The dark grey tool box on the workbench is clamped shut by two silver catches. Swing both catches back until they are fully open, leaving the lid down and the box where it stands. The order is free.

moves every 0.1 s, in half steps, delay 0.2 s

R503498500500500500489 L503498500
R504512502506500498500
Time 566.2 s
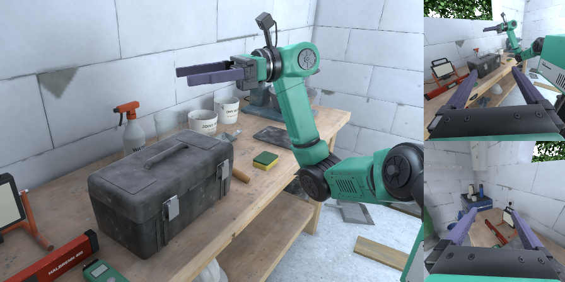C526 R487529382405507468469507595080e569592398 L513553264494507600600498506080e573594204

R504532505518498497477
R504550509527498493500
R504560512533498491489
R505564514536496491500
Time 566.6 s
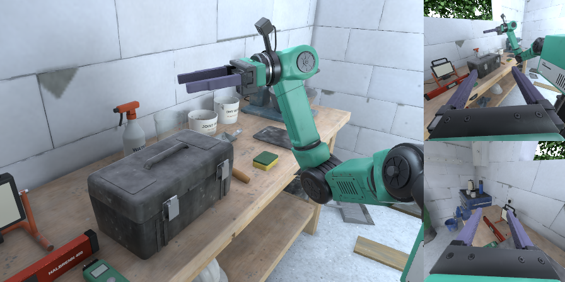C526 R488534383406512468468500595057e570593398 L513553264494507600600498506080e573594204

R506566515536496491488 L503500498
R506566515534498489500
R508566514534498489489
R508564514534498489500
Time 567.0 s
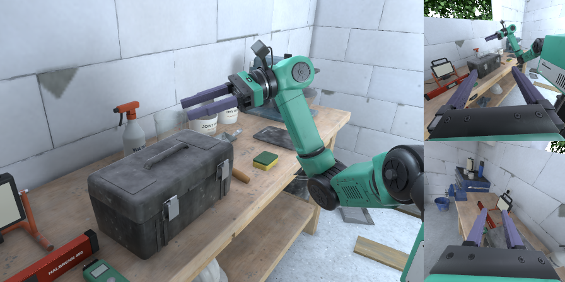C526 R488548387408526471465477591034e574597396 L513553264494507600600498506080e573594204

R508564514534496489488
R506564515534496489500
R505564516536498491489
R505564516536498491500
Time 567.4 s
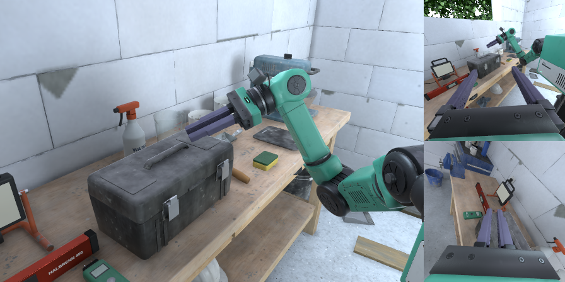C526 R489563390411539478461457581011e579600395 L513553264494507600600498506080e573594204

R505564516534498489500
R502562516534498489500
R499562516534496489500
R497562517533496491500
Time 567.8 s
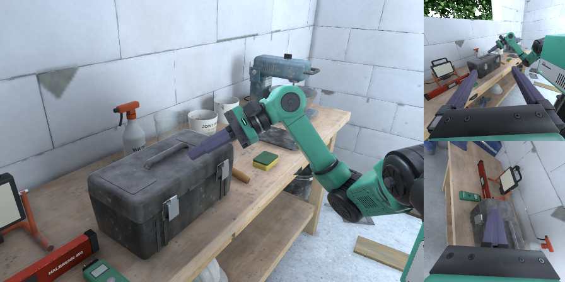C526 R490577394414550488456440567000e586602393 L513553264494507600600498506080e573594204

R495562516534498492500
R493556515531498492500
R491546512528498491500
R493532508521498495500e504500499
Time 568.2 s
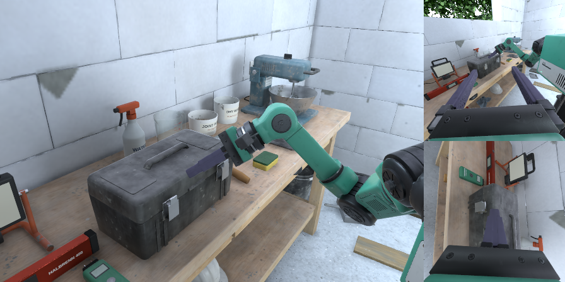C526 R488591397418557500450428549000e592603391 L513553264494507600600498506080e573594204

R496518505510500497500
R500508503504500499500
hold
L503498500
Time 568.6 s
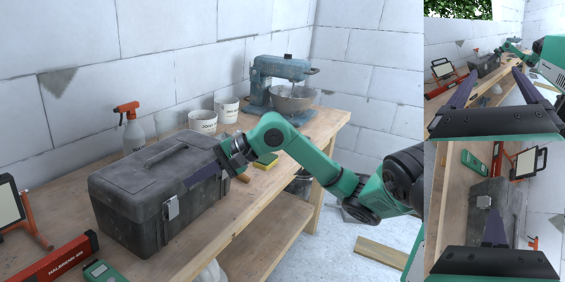C526 R486598399420560507447425539000e593603391 L513553264494507600600498506080e573594204

hold
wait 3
R504496499
hold
hold
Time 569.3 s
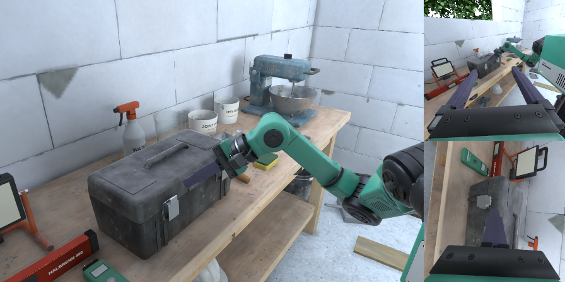C526 R486598399420560507447424538000e594603391 L513553264494507600600498506080e573594204

R498498497
R476500481498502497500
R455506469495504494500
R455516483495504494500
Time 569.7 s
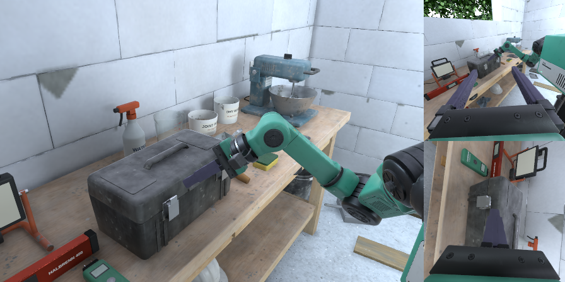C526 R486598398420560507447425539000e593603391 L513553264494507600600498506080e573594204

R471524504495502494500
R486522511
R493514508
R500508503
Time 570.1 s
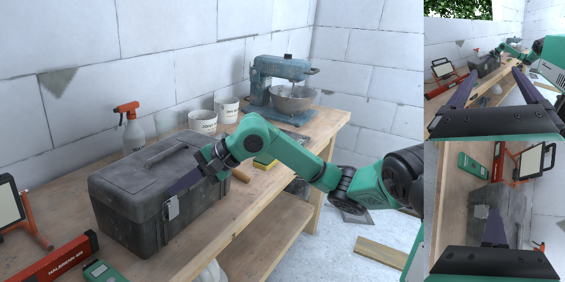C526 R477602396424565507444429543000e586600395 L512553264494507600600498506080e573594204

R502504499499500498516
R506500495494500492500
R510498493491500487500
R510504493492498489500
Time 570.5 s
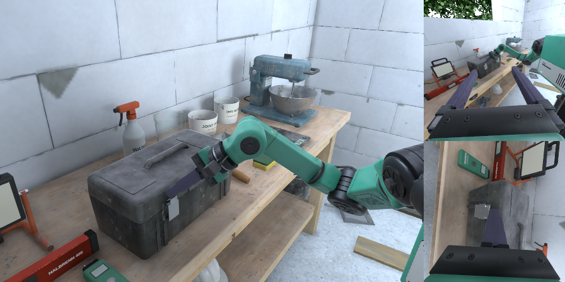C526 R476604397425565506443430543000e585600395 L513553264494507600600498506080e573594204

R504500499496500495500
hold
R503498500
hold
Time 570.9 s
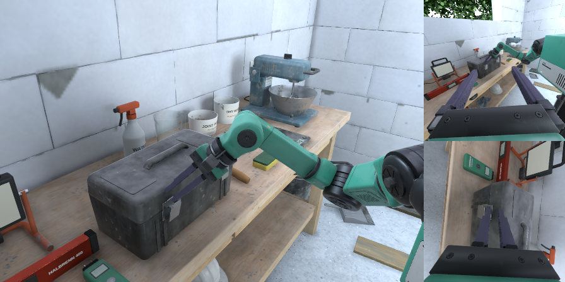C526 R477604396429570503439436546016e583598397 L512553264494507600600498506080e573594204

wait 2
R513504491505500506500
R526510481509500513500
R534520475511500514500
R534530475512500516500
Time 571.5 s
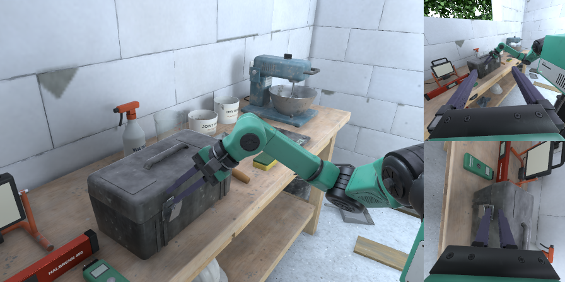C526 R479605395427568505441433545016e584599396 L512553264494507600600498506080e573594204

R527540480513498518500e564530448
R519544486512498516500
R510544493509500513500
R502540499506500508500
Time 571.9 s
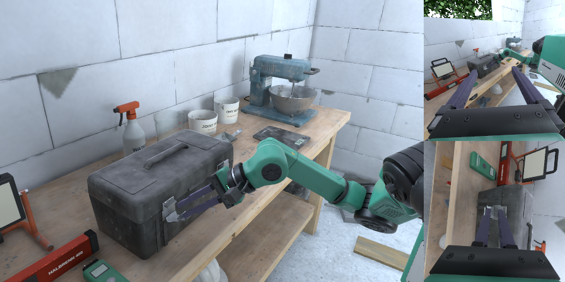C526 R485612390419557510450422538016e598606387 L513553264494507600600498506080e573594204

R498530504504500505500
R498518504
R500508503
hold
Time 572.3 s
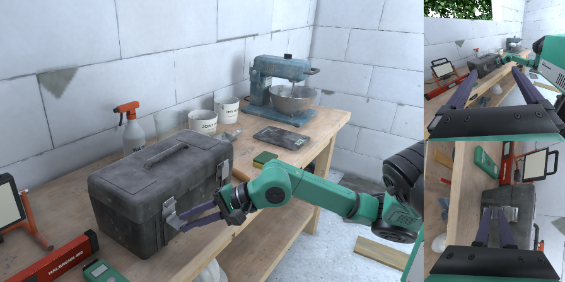C526 R485620390416552513455418534016e605608381 L513553264494507600600498506080e573594204

hold
hold
R523476508502504496500
R546450518504510492484
R557436537506514491500
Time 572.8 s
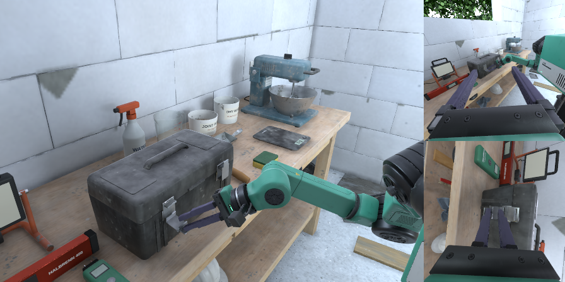C526 R485620390415552513455418534016e605608381 L513553264494507600600498506080e573594204

R560436558506514488500
R557442574506516488500
R554448584507516490500
R552458591507516490500
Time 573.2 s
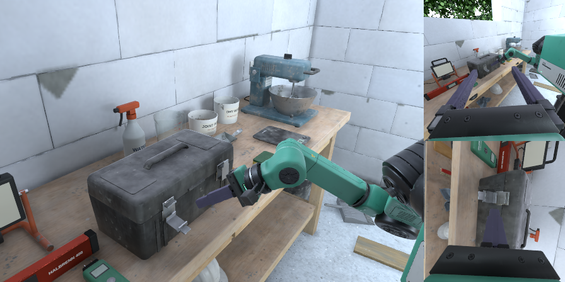C526 R496609398421557522452420535000e609605383 L513553264494507600600498506080e573594204

R551464596506516488500
R551470599507516490500
R551474596509516488500e497486517
R547482587507514490500
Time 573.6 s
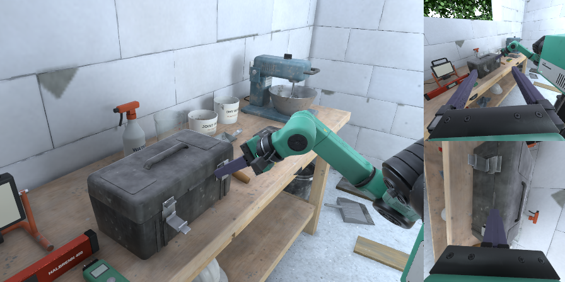C526 R507600417429562533449422537000e610600387 L513553264494507600600498506080e573594204

R539488570506512491500
R527494547504508495500
R516496525503506498500
hold
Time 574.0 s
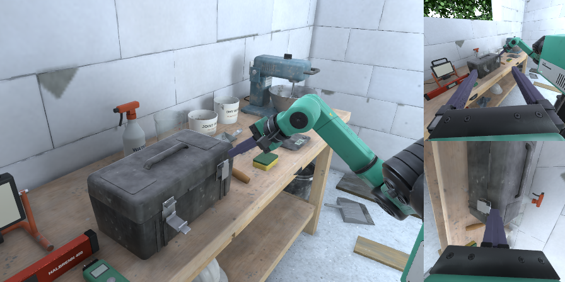C526 R516596436437566542447425539000e610597390 L513553264494507600600498506080e573594204

hold
hold
R485512506498500497500
R469524515495500494500
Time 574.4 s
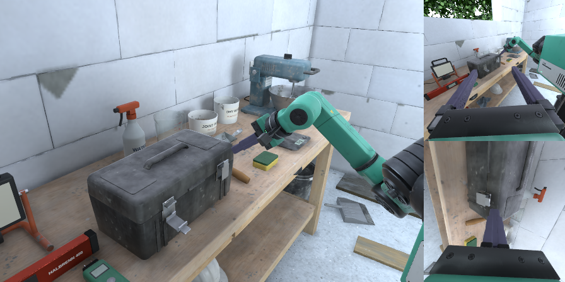C526 R518596439439566545447425539000e610597391 L513553264494507600600498506080e573594204

R467528519495502494500
R476528518495502494500
R487524512
R494516505
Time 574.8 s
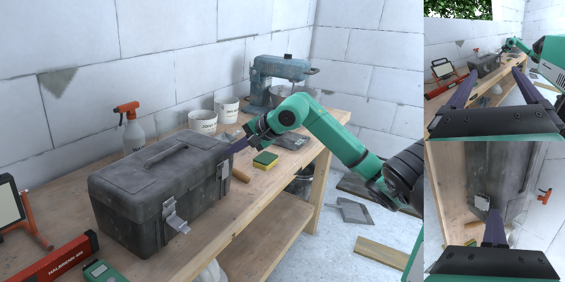C526 R512600442442569543445428541000e606595394 L513553264494507600600498506080e573594204

R498508501
R503502498499498498516
R506500495494500492500
R510500493491500487500
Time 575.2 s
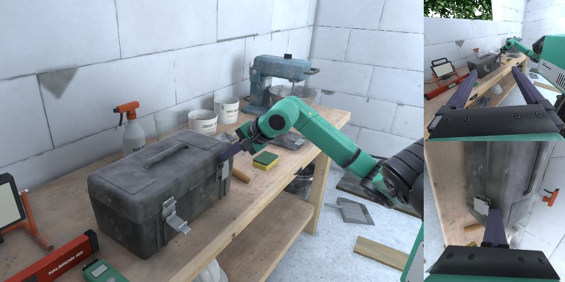C526 R510605444444571543443429542000e604594396 L513553264494507600600498506080e573594204

R505502496493500490500
hold
hold
hold
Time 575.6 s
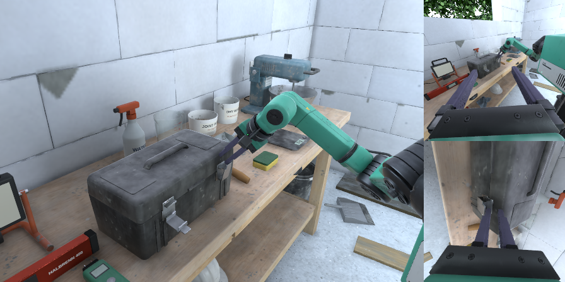C526 R511605443448576539439436545016e603592398 L513553264494507600600498506080e573594204

hold
hold
hold
R516504491505500506500
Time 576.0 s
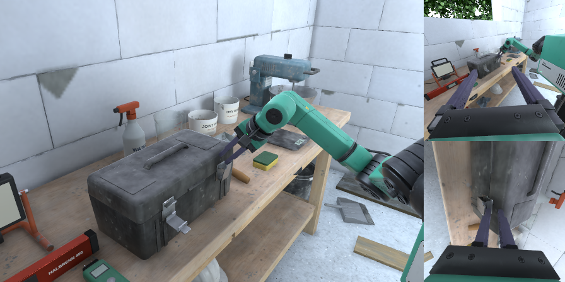C526 R511605443449577539439436546016e602592398 L513553264494507600600498506080e573594204

R527510483508500511500
R535520477511500514500
R534530475512500516500
R527540480513500518500
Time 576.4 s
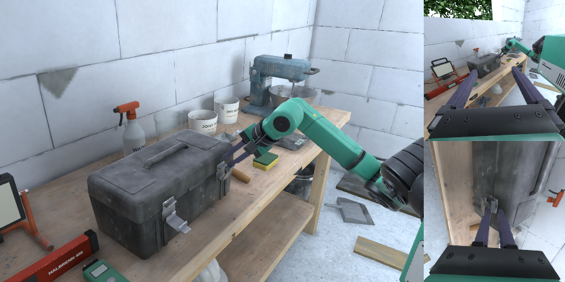C526 R514607440445572542442431543016e607595394 L512553264494507600600498506080e573594204

R518544487512500516500
R507542492509500513500
R502540499507498510500e511518457
R500530503
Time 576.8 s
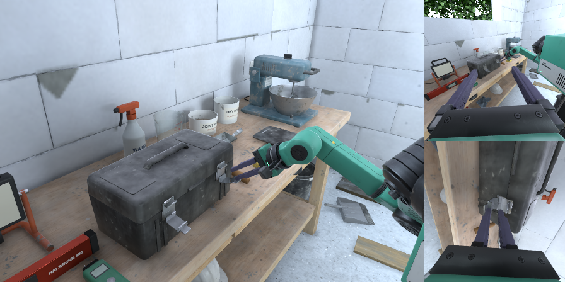C526 R519616437437561548451420536016e618602379 L513553264494507600600498506080e573594204

R498518504
R500508503
hold
hold
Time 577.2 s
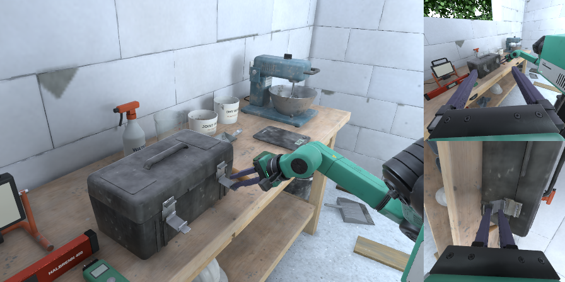C526 R519621437434557549454418534016e619605373 L513553264494507600600498506080e573594204

hold
R517484490
R533462478498500501532
R540440470
R539426472500500500540
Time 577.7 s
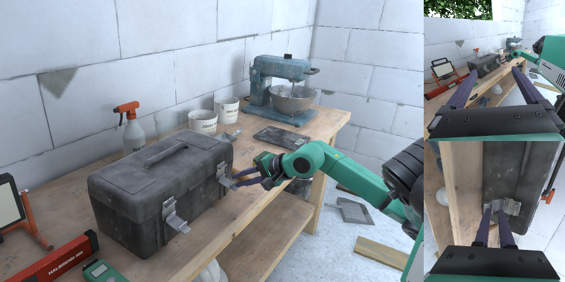C526 R521619436434557549454418534016e620604372 L512553264494507600600498506080e573594204

R531418477500500500540
R523416483499500498534
R514426489
R508442494
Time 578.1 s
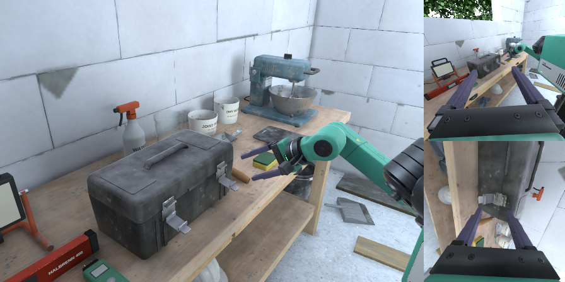C526 R528603430434557549454418534056e625600371 L513553264494507600600498506080e573594204

R503466498
hold
hold
R503498500
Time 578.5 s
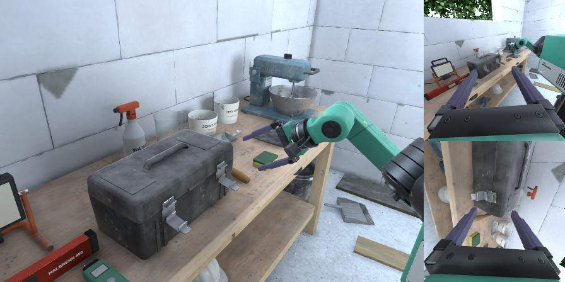C526 R529593429434558548454418534080e625597377 L513553264494507600600498506080e573594204

hold
hold
hold
hold
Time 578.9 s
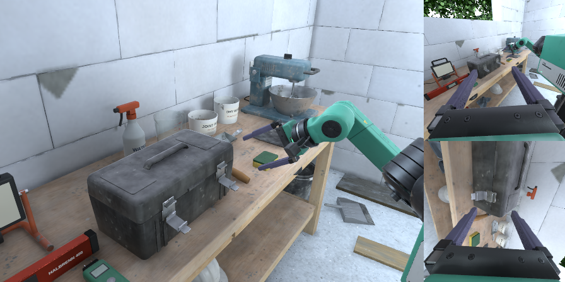C526 R529593429434558549454418534080e625597377 L513553264494507600600498506080e573594204

hold
hold
hold
hold
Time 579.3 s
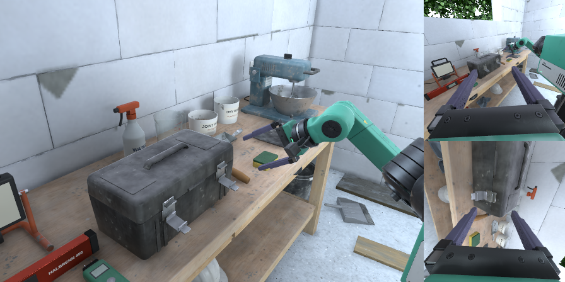C526 R529593429434558549454418534080e625597377 L513553264494507600600498506080e573594204

done
